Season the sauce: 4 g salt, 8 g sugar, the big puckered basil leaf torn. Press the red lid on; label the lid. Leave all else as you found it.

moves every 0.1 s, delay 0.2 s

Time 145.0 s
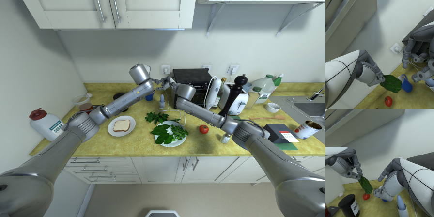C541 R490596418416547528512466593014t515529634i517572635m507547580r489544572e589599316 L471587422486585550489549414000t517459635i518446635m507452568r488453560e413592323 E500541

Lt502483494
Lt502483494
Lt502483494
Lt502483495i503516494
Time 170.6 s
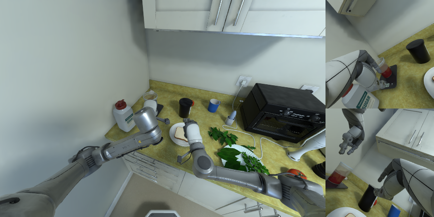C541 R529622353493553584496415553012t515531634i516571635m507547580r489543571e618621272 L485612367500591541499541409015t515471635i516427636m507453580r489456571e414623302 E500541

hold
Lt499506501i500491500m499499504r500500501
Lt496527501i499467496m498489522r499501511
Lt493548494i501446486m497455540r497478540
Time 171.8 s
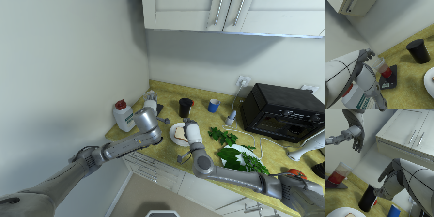C541 R529622353493553584496415553012t515531634i516571635m507547580r489543571e618621273 L485612367500591541499541409104t506539615i525357612m507358613r489358609e414623302 E500541

B497493498
B495488497
B493482496
B491477494
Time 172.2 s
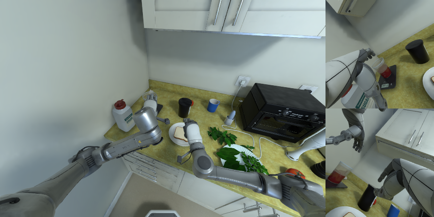C541 R529622353493553584496415553012t515531634i516571635m507547580r489543571e618621272 L486612367500591541500541409104t506539615i525357612m507358612r489357609e415623301 E500541

B488472493
B486468492
B485463491
B483459489
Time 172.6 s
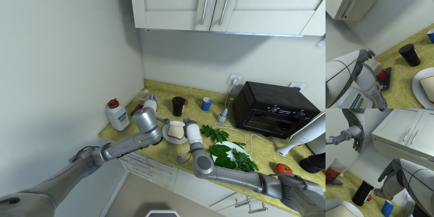C541 R529622353493553584496415553012t515531634i516571635m507547580r489543571e618621272 L485612367500591541500541409104t506539615i525357612m507358612r489357609e415623301 E500541

B481454488
B479450487
B478447486
B477444485
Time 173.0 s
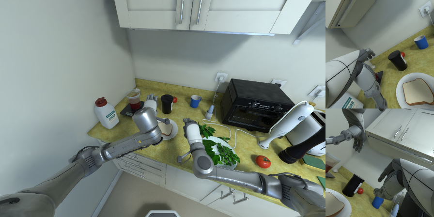C541 R529622353493553584496415553012t515531634i516571635m507547580r489543571e618621272 L485612367500591541500541409104t506539615i525357612m507358612r489357609e415623301 E500541

B476441484
B474438484
B472435483
B472432483
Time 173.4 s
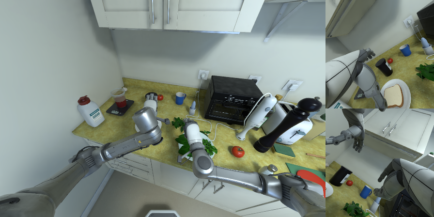C541 R529622353493553584496415553012t515531634i516571635m507547580r489543571e618621272 L485612367500591541500541409104t506539615i525357612m507358612r489357609e414623301 E500541

B471431482
B470430482
B470429481
B470427481
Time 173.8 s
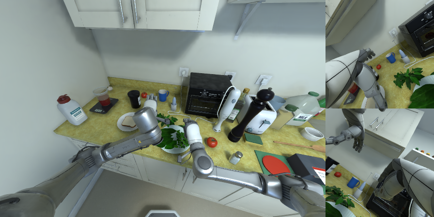C541 R529622353493553584496415553012t515531634i516571635m507547580r489543571e617621272 L485612367500591541499541409104t506539615i525357612m507358612r489357609e414623301 E500541

B469427481
B469427481
B470428481
B470428481
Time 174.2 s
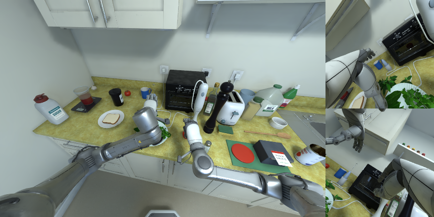C541 R529622353493553584496415553012t515531634i516571635m507547580r489543571e617621272 L485612367500591541499541409104t506539615i525357612m507358612r489357609e414623301 E500541

B470429482
B471431482
B472433482
B472435483
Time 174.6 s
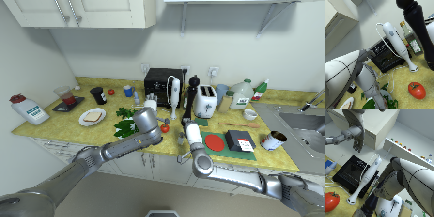C541 R529622353493553584496415553012t515531634i516571635m507547580r489543571e617621272 L485612367500591541499541409104t506539615i525357612m507358612r489357609e414623301 E500541

B473437484
B475439484
B476443485
B477446486
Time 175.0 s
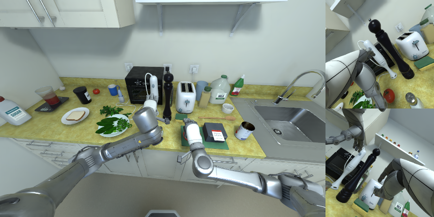C541 R529622353493553584496415553012t515531634i516571635m507547580r489543571e617621273 L485612367500591541499541409104t506539615i525357612m507358612r489357609e414623302 E500541

B479450487
B481454488
B483458489
B484462490
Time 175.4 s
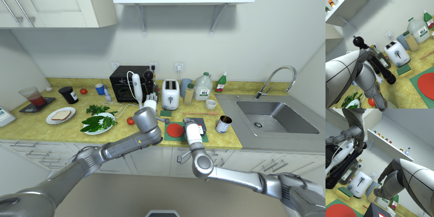C541 R529622353493553584496415553012t515531634i516571635m507547580r489543571e617621273 L485612367500591541499541409104t506539615i525357612m507358612r489357609e413623302 E500541

B486466491
B488471492
B491476494
B492481495
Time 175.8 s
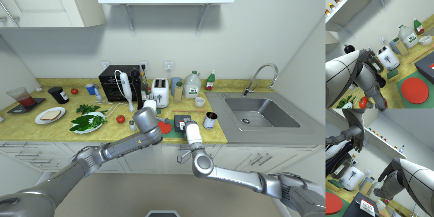C541 R529622353493553584496415553012t515531634i516571635m507547580r489543571e617621273 L485612368500591541499541409104t506539615i525357612m507358612r489357609e413623302 E500541

B494486497
B496491498
hold
hold
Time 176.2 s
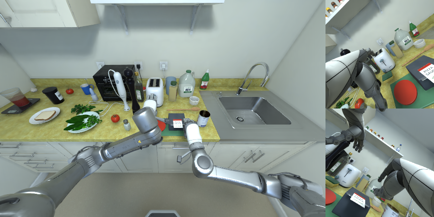C541 R529622353493553584496415553012t515531634i516571635m507547580r489543571e617621273 L485612368500591541499541409104t506539615i525357612m507358612r489357609e413623302 E500541

hold
hold
hold
hold
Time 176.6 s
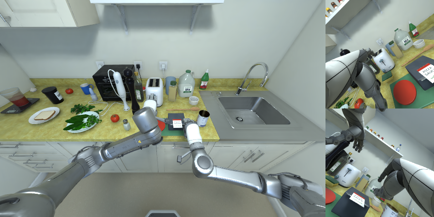C541 R529622353493553584496415553012t515531634i516571635m507547580r489543571e618621272 L485612367500591541500541409104t506539615i525357612m507358612r489357609e414623301 E500541

hold
hold
hold
hold
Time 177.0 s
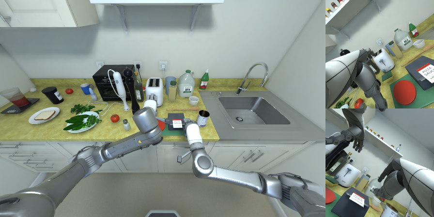C541 R529622353493553584496415553012t515531634i516571635m507547580r489543571e617621273 L485612367500591541499541409104t506539615i525357612m507358612r489357609e414623302 E500541

R496513500504501500500 L501510507495500500500t500499501i500503503m500503503r500503503
R492528502508503500500 L503523515490500499500t500495503i500506506m500506506r500506506
R489543504511505500500e475522497 L504534524485500499500t501492507i500509509m500509509r500509509
R488547506512506501500e470522501 L505540528482500499500t501491508i500510509m500508507r500507507
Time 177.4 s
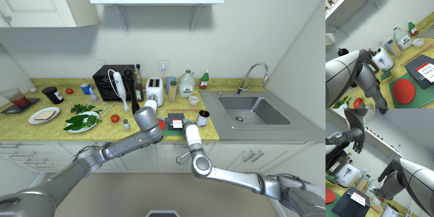C541 R528627354495549587497413548012t515531634i516571635m507547580r489543571e615624271 L486617370500594534499534406104t506538616i525360614m507360615r489360611e415624302 E500541

R489541511511504501500 L505544530481501498500t500496504i500506505r500505504
R492529516507503500500 L505546528483501498500t500498502i500504503m500504503r500504503
R496515517 L504549521487500499500t500498502m500501500e510499504
R498505515501500500500 L503551514491500499500t499494504i500504502m500502501
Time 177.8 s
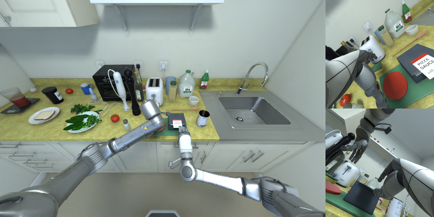C541 R524643359500535594500406535012t515531634i516571635m507547580r489543571e604631272 L489635381502600509499509400104t506530623i525369623m507368623r489368619e421623304 E500541

R499500514 L501546507495500499500t500499501i500501500m500501501
R500499513500500500500 L500538501t499498500i500502501m500501501
R500499509 L499522499t499493503i500505502m500503501
L499508499t500501499i500499500m500500501
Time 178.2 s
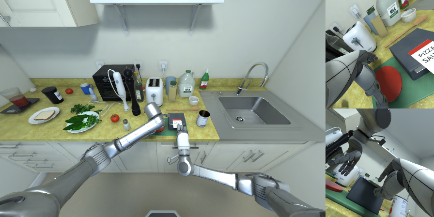C541 R524644365501534594500406534012t515531634i516571635m507547580r489543571e601631276 L489654385502600499499499400104t507527625i525372624m507370624r489369620e423625302 E500541

hold
L500499498m500499500
hold
hold
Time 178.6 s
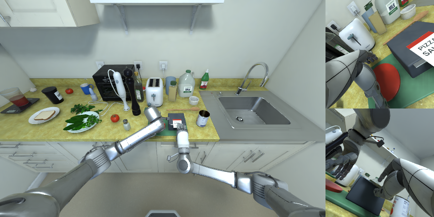C541 R524644366501534594500406534012t515531634i516571635m507547580r489543571e601631276 L489656385502600500499500400104t507526626i525371624m507370625r489370620e423626302 E500541

L500499500
hold
hold
hold
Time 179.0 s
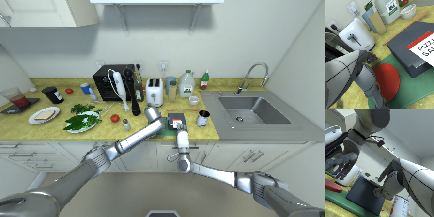C541 R524644366501534594500406534012t515531634i516571635m507547580r489543571e601631276 L490656385502600500499500400104t507526626i525371624m507371624r489370620e423626302 E500541

hold
hold
hold
Rt500501500i500499500 L500503499
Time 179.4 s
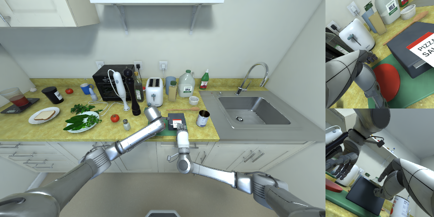C541 R524644366501534594500406534012t515531634i516571635m507547580r489543571e601631276 L490656385502600500499500400104t507526626i525371624m507371624r489370620e423626302 E500541

R499499500t500504500i500496500 L500507499
Rt501505500i501495500 L500509499
Ri501495500 L499508499
Rt501504500i501495500 L499507500
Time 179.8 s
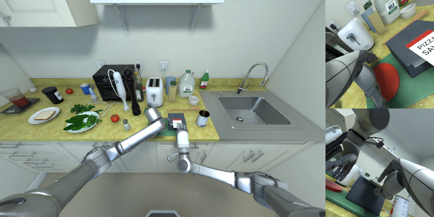C541 R524644367501534594500406534008t516534634i517568636m507547580r489543571e601631276 L490659385502600500499500400104t507526626i525371624m507371624r489370620e423626301 E500541

Ri500495500 L500506500
Rt501503500i500495500 L500505499
R500500499t500503500i500495500 L499505499
Rt501504500i501495500 L499503499
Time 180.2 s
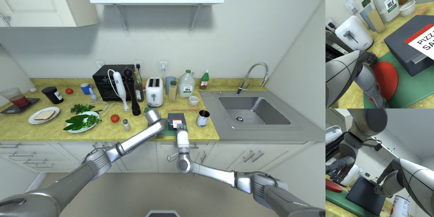C541 R524644367501534594500406534001t516538634i517562636m507547580r489543571e601631276 L490662385502600500499500400104t507526626i525371624m507371624r489370620e424627300 E500541

R500498499i501494500
R500489498501500500500t501504500 Lt500503499
R501480498502499500500t500502500i500499499
R506472497499496500500t500505498i501494497m500500499r500500499e519486504 Lt500503499
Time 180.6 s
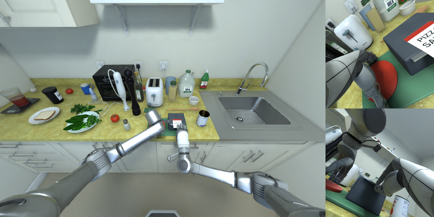C541 R524643366501534594500406534000t517541634i518557636m507547580r489543571e601631276 L490663385502600500499500400104t507526625i525371624m506370624r489370620e424627300 E500541

R513467496495493499500t501511495i502488495m500500496r500500497e532476503 Lt500502499
R520465496492490498500t502516494i503483494e543466501
R524466497490488498500t501514495m500500497r500500497e548458499
R525467497489487498500t501514495m500500497r500500497e549452499
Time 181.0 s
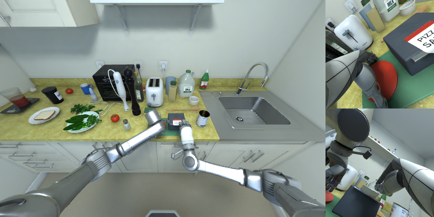C541 R528631365493539592496408539000t517543633i520554635m507547577r489543569e613622277 L490663385502600500499500400104t506529624i525371624m507370624r489370620e424627300 E500541

R524468497488487498500t501515494m500500497r500500497e545448498 Lt500499500
R520471497490488499500t501515494i498485493m500500497r500500497e537451497
R515477497492491499500t501515494m500500497r500501497 Lt500499501
R508486498496495499500t501512496i498489495m500500497r500501497
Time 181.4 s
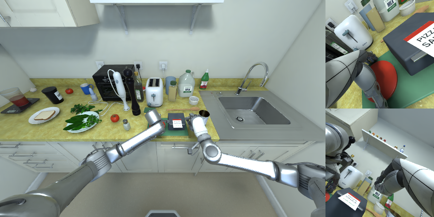C541 R537619364478554581486416552000t517543633i522553635m507547574r489543565e631602275 L490663385502600500499500400104t507527625i525371624m506370624r489370620e423627300 E500541

Rt500503499i499498499m500500497r500501497
R499499500500500500500t500502499i500499499m500501497r500501498 Lt500502498
Rt500502499i500499500m500501500r500501500 Lt500503498
Rm500500502r500501502
